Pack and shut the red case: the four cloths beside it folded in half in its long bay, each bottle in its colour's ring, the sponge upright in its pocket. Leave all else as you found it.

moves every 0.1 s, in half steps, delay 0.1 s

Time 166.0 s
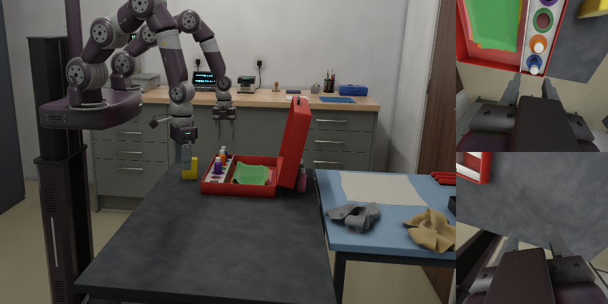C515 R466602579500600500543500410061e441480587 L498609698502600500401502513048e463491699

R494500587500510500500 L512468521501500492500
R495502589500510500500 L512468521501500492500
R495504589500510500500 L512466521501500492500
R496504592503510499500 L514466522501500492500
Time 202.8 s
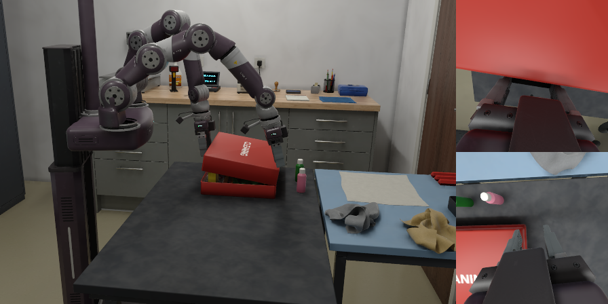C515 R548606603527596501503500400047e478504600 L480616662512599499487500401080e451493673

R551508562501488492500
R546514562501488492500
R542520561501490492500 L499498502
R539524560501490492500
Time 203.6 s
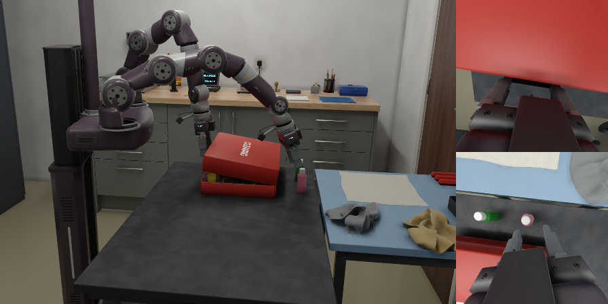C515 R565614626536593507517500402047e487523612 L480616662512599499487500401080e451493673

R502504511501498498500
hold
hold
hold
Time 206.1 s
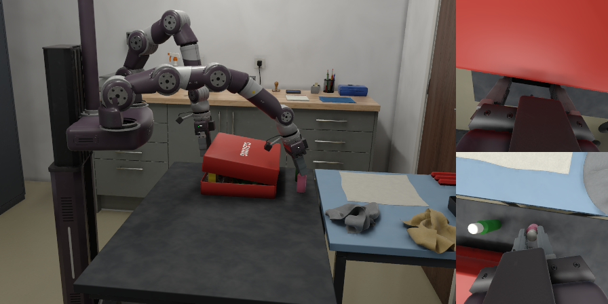C515 R571623629537593507519500402024e490536613 L480616662512599499487500401080e451493673

R497502501500500500496
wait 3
R497500501500500500506
hold
hold
R499492497
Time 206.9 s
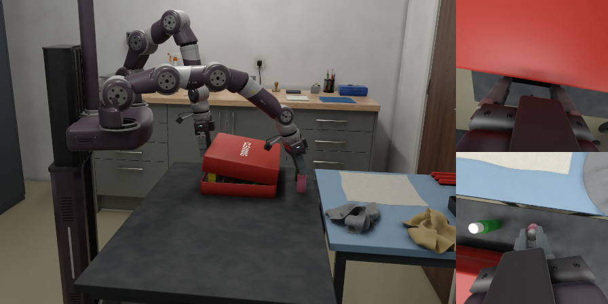C515 R571622629537593507519500402020e490535613 L480616662512599499487500401080e451493673

R496482492500502500500
R491472476500506500500
R485470459500508500500
R480476440500510500500
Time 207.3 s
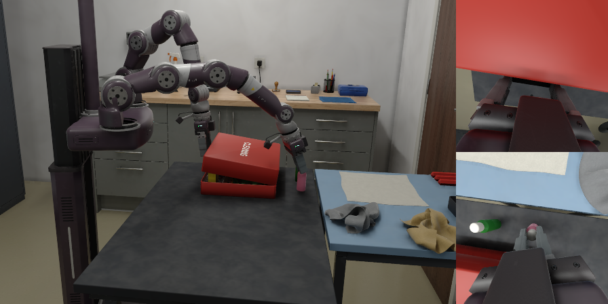C515 R570620627537593507517500402020e490532612 L480616662512599499487500401080e451493673

R476484428499512502500
R472490423499514502500
R470492422500514500500
R462496426498514499500
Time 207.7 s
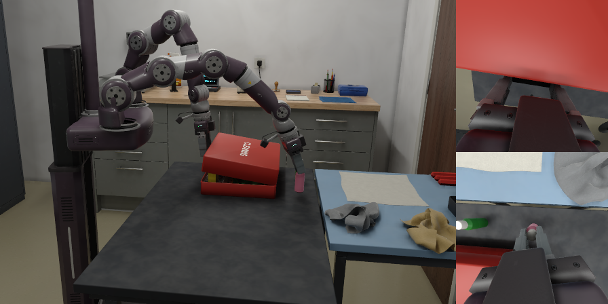C515 R566616612537593504509500400020e488523605 L480616662512599499487500401080e451493673

R456496430498514499500
R445500439499514502500
R439502445499512502500
R438504453499510502500
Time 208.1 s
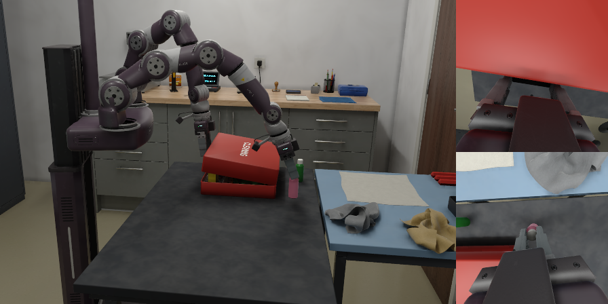C515 R556616596538593500498500400020e483514597 L480616662512599499487500401080e451493673

R442506459500510500500
R453518469500508500500
R466528482
R478524490497502501500
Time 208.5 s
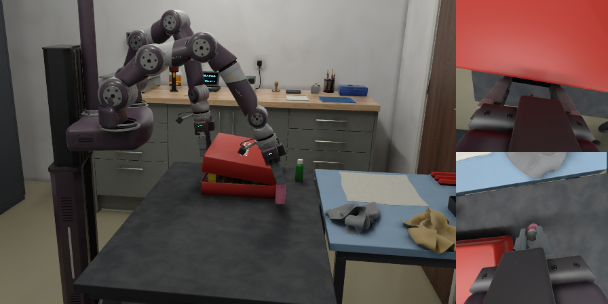C515 R545619588538593498492501400020e481512593 L480616662512599499487500401080e451493673

R487516495
R494506500500502500500
hold
hold
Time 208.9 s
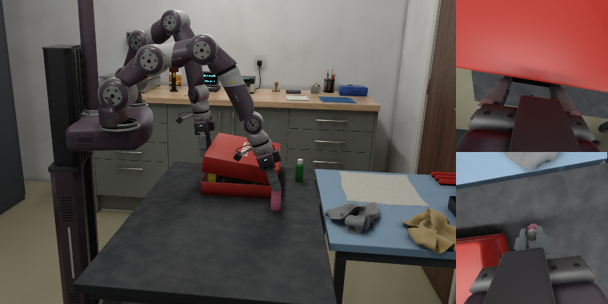C515 R543622587537593497491500400020e481512593 L480616662512599499487500401080e451493673

hold
R497500501500500500522
hold
R499500502
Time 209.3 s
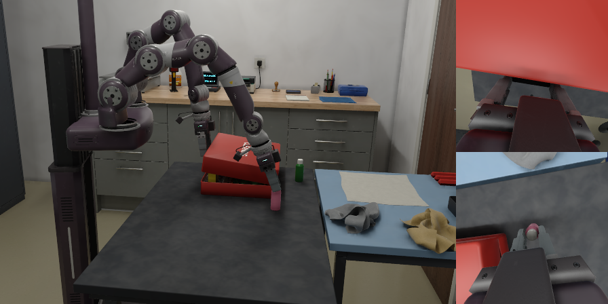C515 R543623587537593497491500400042e481513593 L480616662512599499487500401080e451493673

hold
R497494501
R496486501
R495474502
R495458502
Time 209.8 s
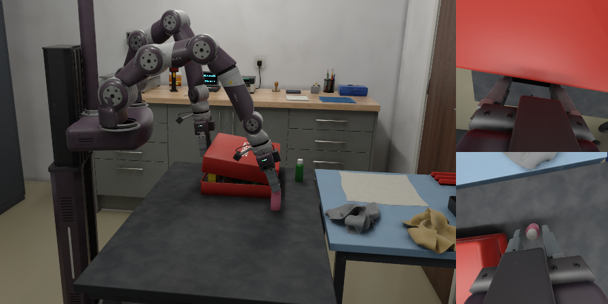C515 R543622587537593497491500400042e481512593 L480616662512599499487500401080e451493673

R502450511500496500500
R516448527500494500500
R532456547499490497503
R540470562499486497500
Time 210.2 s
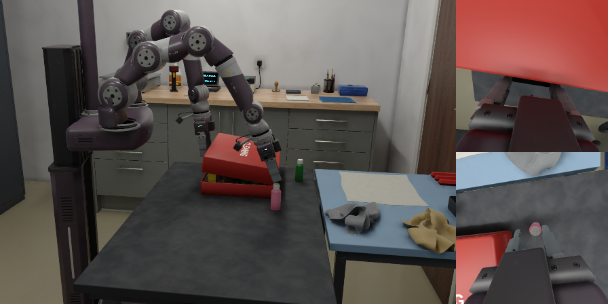C515 R544613590538593498493500400042e478506594 L480616662512599499487500401080e451493673

R542482574501484496500
R541492578501484496500
R540498579499484496500
R537498583500484494500
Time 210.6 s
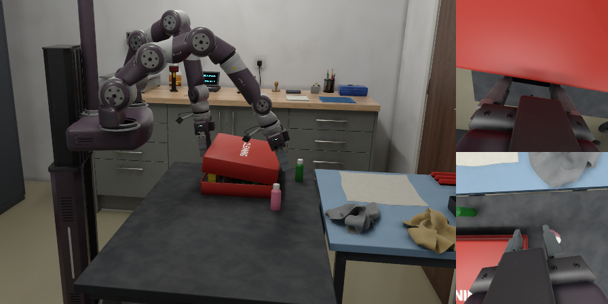C515 R552609603540592501503500400045e480507601 L480616662512599499487500401080e451493673

R535498584502484494500
R533498583502484494500
R528500584501486496500
R526500585501486496500
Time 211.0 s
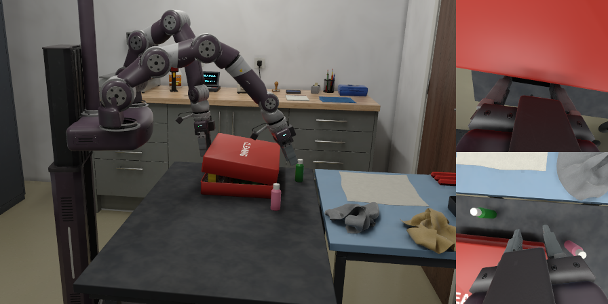C515 R561609622542590507516500401045e483514611 L480616662512599499487500401080e451493673

R526504585501486496500
R524510584502486494500
R523514582502486494500
R518516576501486496500
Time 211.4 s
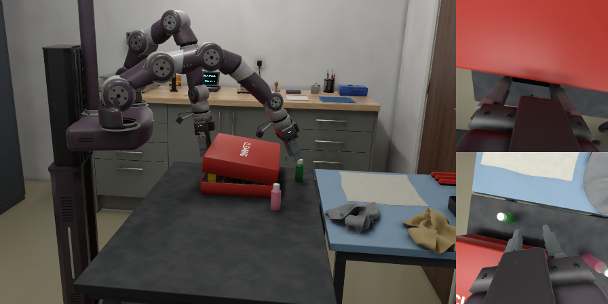C515 R566610638543589511524500403045e485520617 L480616662512599499487500401080e451493673

R516516569501488498500
R511516561501490498500
R508512545
R505508529501496498500
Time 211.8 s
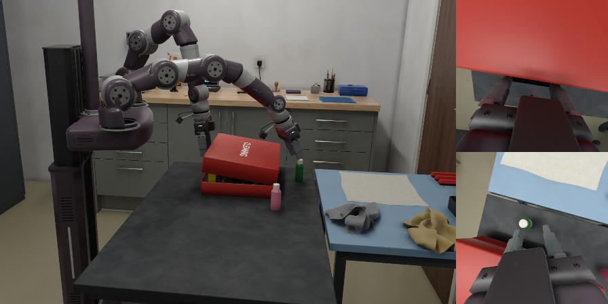C515 R569613652543589515533500405045e486530624 L480616662512599499487500401080e451493673

R502502518
R499500508503498499500
hold
hold
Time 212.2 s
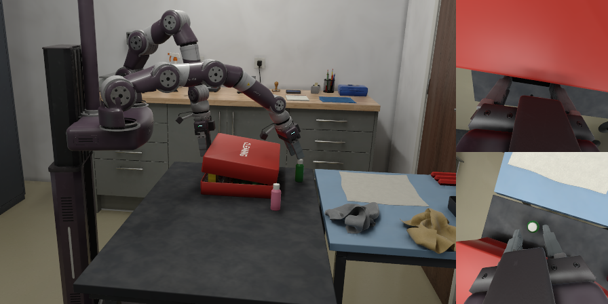C515 R570615657544589516534500406045e486534626 L480616662512599499487500401080e451493673

hold
R502504501
R504510501498500499497
R508518503
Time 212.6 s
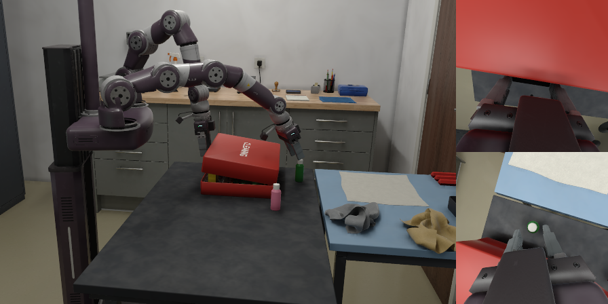C515 R571616657544588516535500406042e487535626 L480616662512599499487500401080e451493673

R511522506500500500500
R513526505
R511526504
R508518503
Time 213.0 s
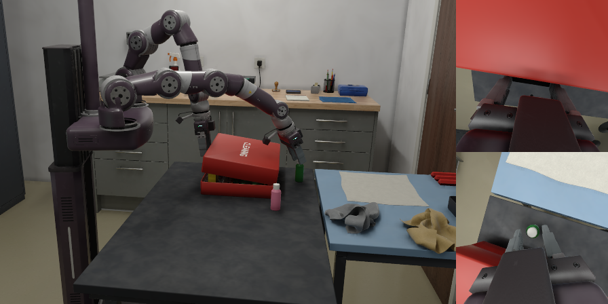C515 R573621658544589516535500406042e488544626 L480616662512599499487500401080e451493673

R504512501501500498497
R502504501501500498497
hold
hold
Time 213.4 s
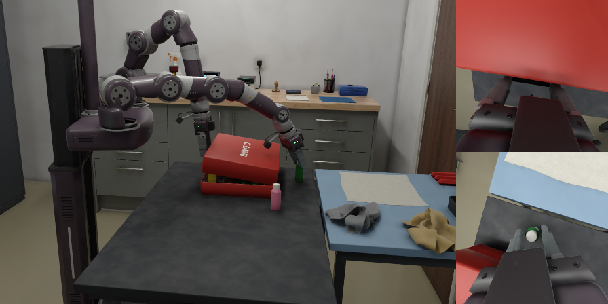C515 R574623658544588516535500406039e488547626 L480616662512599499487500401080e451493673

R499496502500500500496
hold
R497498501500500500496
hold
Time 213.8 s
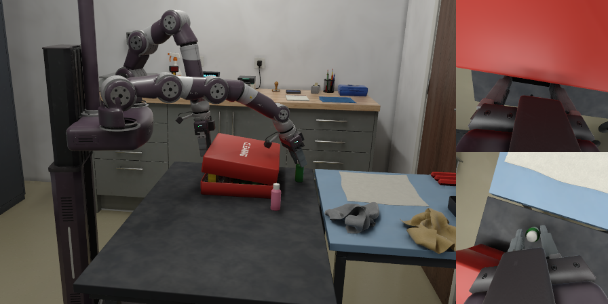C515 R574623658544588516535500406031e488547626 L480616662512599499487500401080e451493673

R498498499500500500496
hold
R498500499500500500496
hold
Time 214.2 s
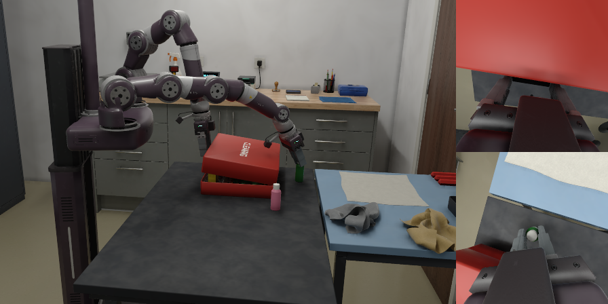C515 R574622658544588516535500406025e488547626 L480616662512599499487500401080e451493673

R497502501500500500496
hold
R498504499500500500496
hold
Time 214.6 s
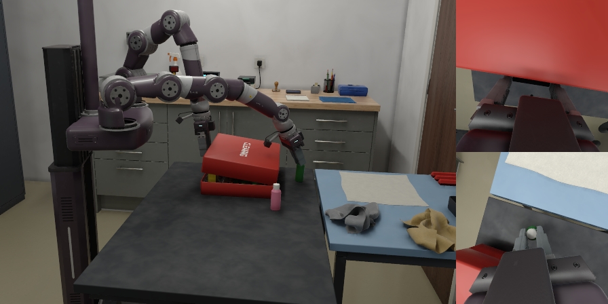C515 R574622658544588517535500406021e488547626 L480616662512599499487500401080e451493673

R498504499498500499496
hold
hold
hold
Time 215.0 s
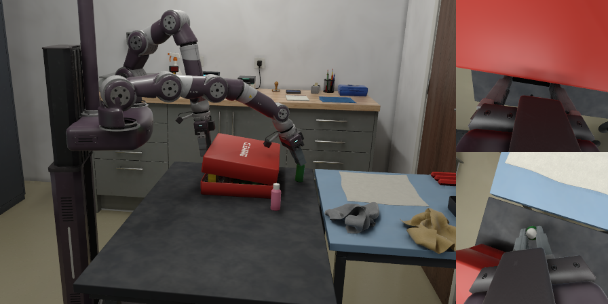C515 R574622658545588516535500406020e488547626 L480616662512599499487500401080e451493673

R498502499499500502514
hold
R500498500499500504500
R499496502498500506500
R499498502498500506500
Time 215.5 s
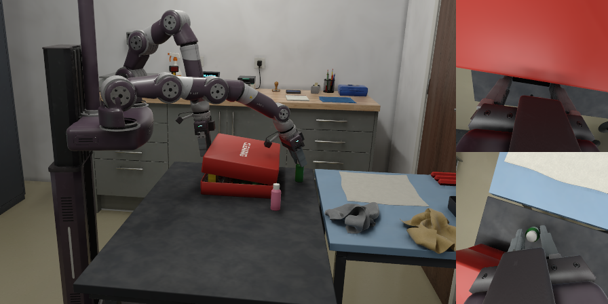C515 R574622658542589516535500406034e488550626 L480616662512599499487500401080e451493673

R498498499498500506500
R498498499
hold
hold
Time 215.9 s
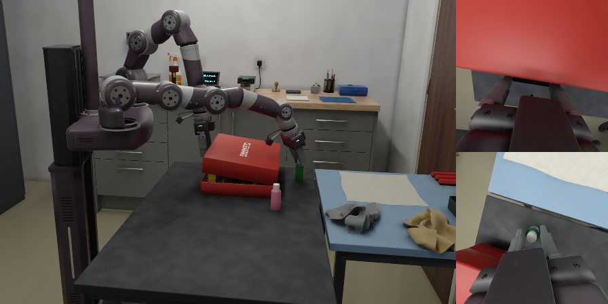C515 R575622658540591515535500406034e488558626 L480616662512599499487500401080e451493673

R496496501500500500496e503488503
Re501478503
R496496501500500500496
R496496501498500499496
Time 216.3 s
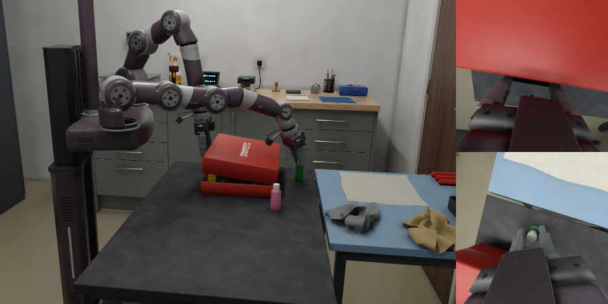C515 R574622658539591515535500406030e488556626 L480616662512599499487500401080e451493673

R496496501498500499496
R497498501500500500496
R498500499500500500496
R498500499500500500496
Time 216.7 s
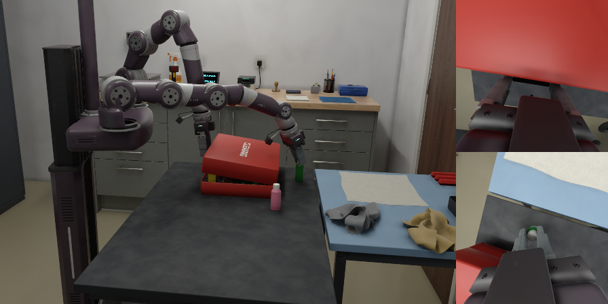C515 R574622658540591514535500406022e488554626 L480616662512599499487500401080e451493673

hold
R497498501500500500496
hold
hold
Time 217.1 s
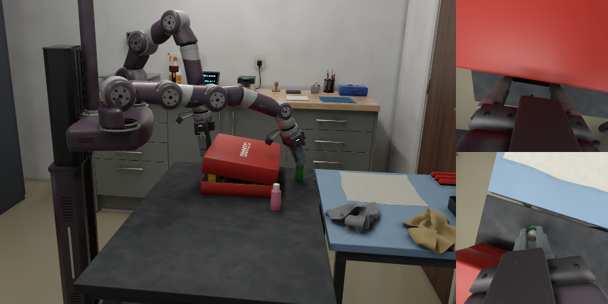C515 R574622658540591514535500406020e488555626 L480616662512599499487500401080e451493673

hold
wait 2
R497490497
R498480495
R494462492500502500500
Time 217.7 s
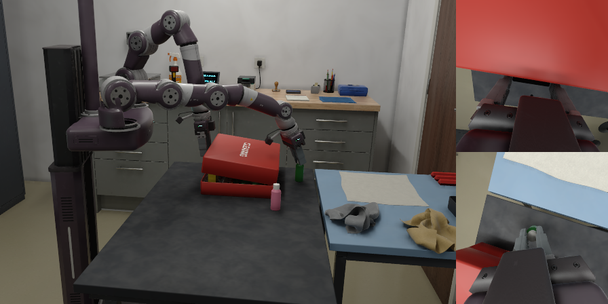C515 R574620657540591514535500406020e488551626 L480616662512599499487500401080e451493673

R490450486
R485436476500504500500
R481430464500506500500
R478428452500506500500
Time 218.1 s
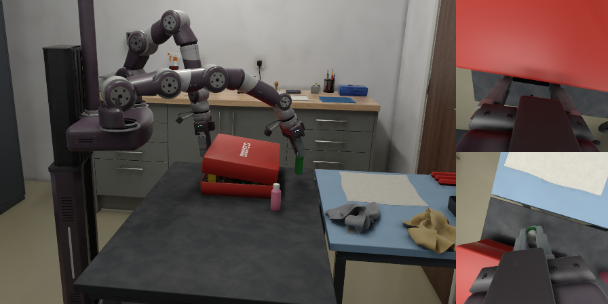C515 R572611654540590514533500405020e488538625 L480616662512599499487500401080e451493673

R475432443499508502500
R473438438499510502500
R470444433499510502500
R465452429499512502500
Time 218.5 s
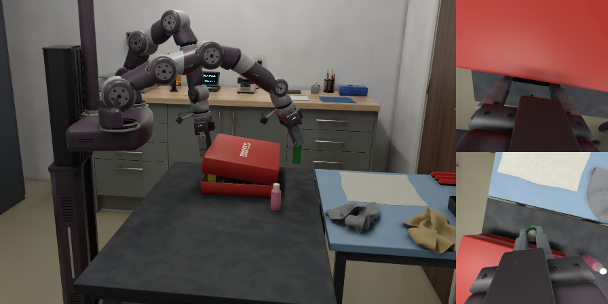C515 R567596640541590511526500403020e483514617 L480616662512599499487500401080e451493673

R463458424499512502500
R455468423497512501500
R449474426497512501500
R442480429500514500500
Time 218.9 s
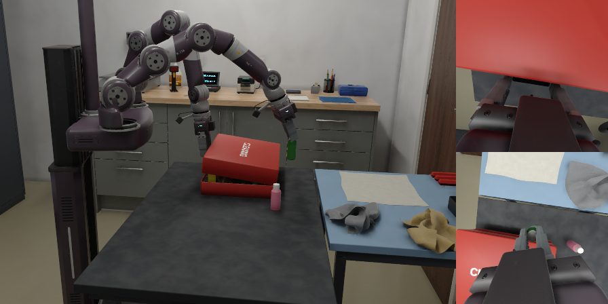C515 R559590626542591508519500402020e478504612 L480616662512599499487500401080e451493673

R439482432500514500500
R435488436499512502500
R433490437499512502500
R430494440499512502500
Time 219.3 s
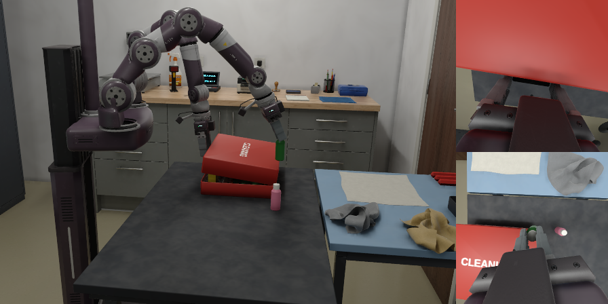C515 R545586611543590504509501400020e467491604 L480616662512599499487500401080e451493673

R426498445497512501500
R423506448497512501500
R423512453499512502500
R426518458499510502500
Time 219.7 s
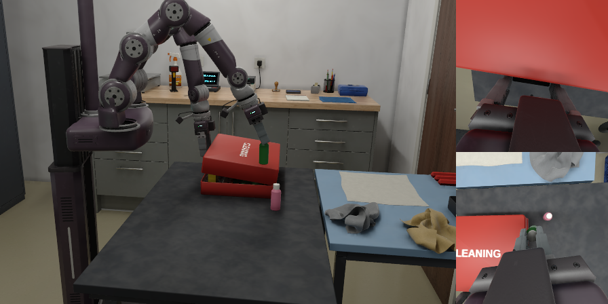C515 R529588600543590500501500400020e458484599 L480616662512599499487500401080e451493673

R428522463499510502500
R436522472499508502500
R446520477500506500500
R463514485500504500500
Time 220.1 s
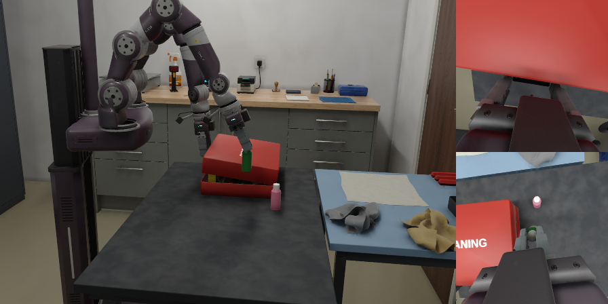C515 R517592594542591498495500400020e454483597 L480616662512599499487500401080e451493673

R476508490500504500500
R487504495
hold
R500498500
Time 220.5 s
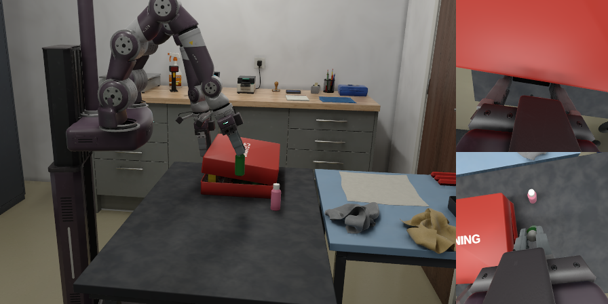C515 R513594592542591497493500400020e453482596 L480616662512599499487500401080e451493673

hold
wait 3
R499498504
hold
R499498502
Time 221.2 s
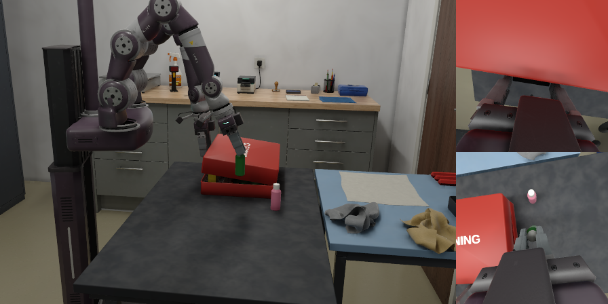C515 R513594592542591497493500400020e453482596 L480616662512599499487500401080e451493673

hold
hold
L504490501
L506480502499500497500
L511462499498500493500
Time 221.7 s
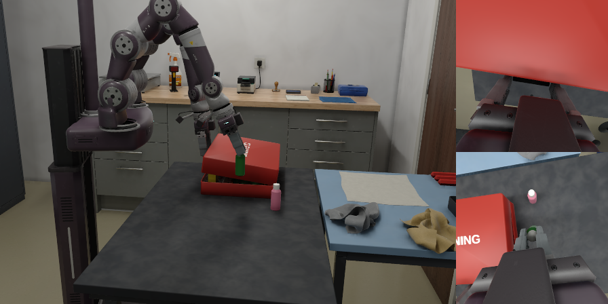C515 R513594592542591497493500400020e453482596 L480614662512599499487500401080e451492673

L517448500498500489500
L526434498498500487500
L534424499497500484500
L543420498498500482500
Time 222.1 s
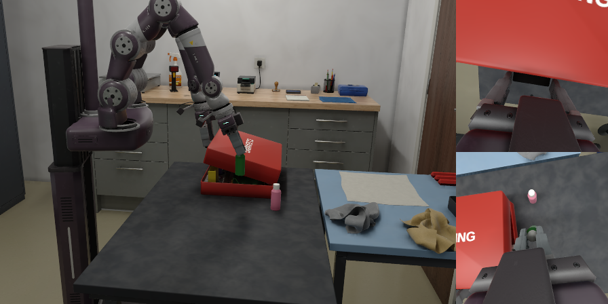C515 R513594592542591497493500400020e453482596 L484602662519598498487500401080e443484676

L550422496498500480500
R501498503 L559424495498500480500
L565428495498500480500
L572434493496500482500
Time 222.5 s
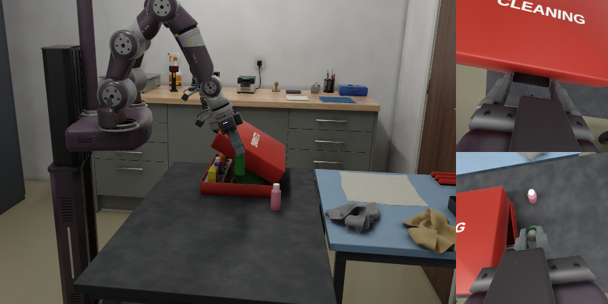C515 R513593592543590497493500400020e453482596 L494585661529596497487501401080e435478680

L578440493496500480500
L583448493496500480500
L587454492498500480500
L592460491498500482500
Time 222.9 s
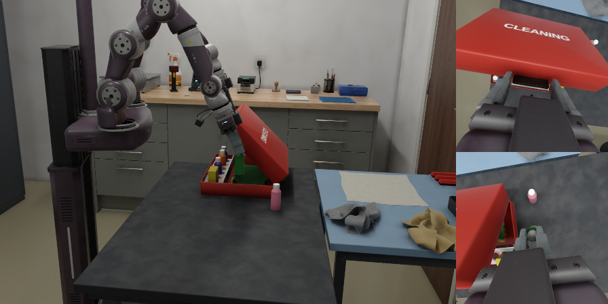C515 R513593592543590497493500400020e453482596 L505574659539592495487500401080e434477681

L592466491496500482500
L594474492498500482500
L594478490498500482500
L594486492498500482500
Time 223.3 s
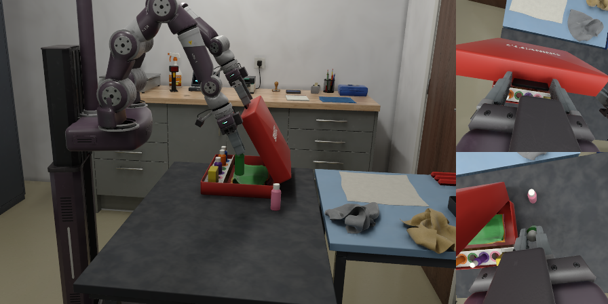C515 R513593592543590497493500400020e453482596 L523564657549587493487500401080e438478681

L594490492498500482500
L587498492499500485500
L580502494498500487500
L570508494498500489500
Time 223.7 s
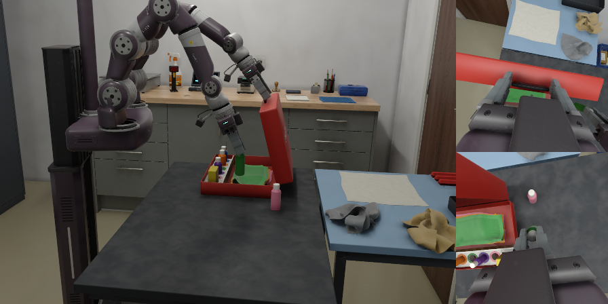C515 R513594592543590497493500400020e453482596 L540558654559581492486500401080e446483679

L558512497499500491500
L539516498500500494500
L523518501
L509518503
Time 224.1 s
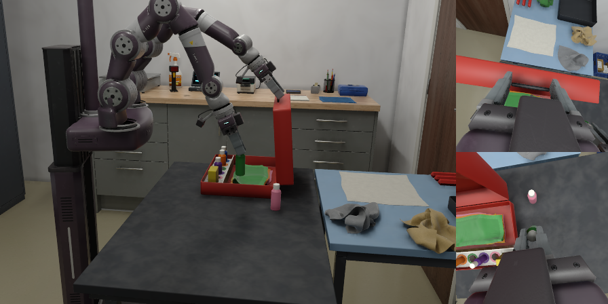C515 R513594592542591497493500400020e453482596 L551557653564576491487500401080e452487678

hold
hold
hold
R499498510500498500500 L505514504
R499498521500494500500 L512510502500500500500
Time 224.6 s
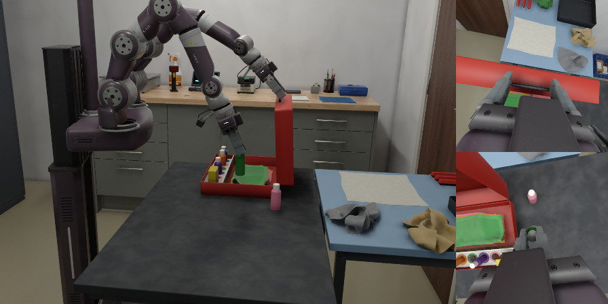C515 R513594592542591497493500400020e453482596 L552557652565576491487500401080e453488677

R497500539500490500500 L525506502501500498500
R498500556500484500500e495506521 L534502501499500496500e514514496
R495502570500480500500e495506528 L538502500500500494500
R493502582500478500500e497506533 L540504499499500491500
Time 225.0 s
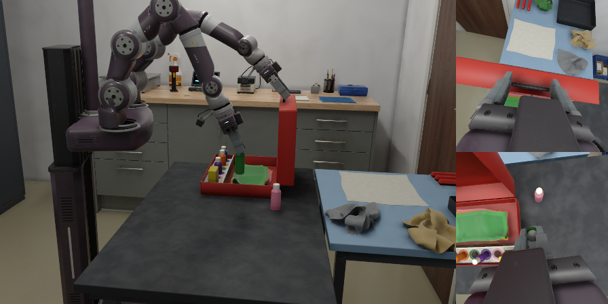C515 R514594600542591501502500400020e452483600 L558557652566575491487500401080e457492677

R492502592500476500500e500506536 L540504499499500491500
R490504596500474500500e500508538 L536504500500500494500
R490506598500474500500 L527504503500500494500
R488506597502476501500 L518502504499500496514
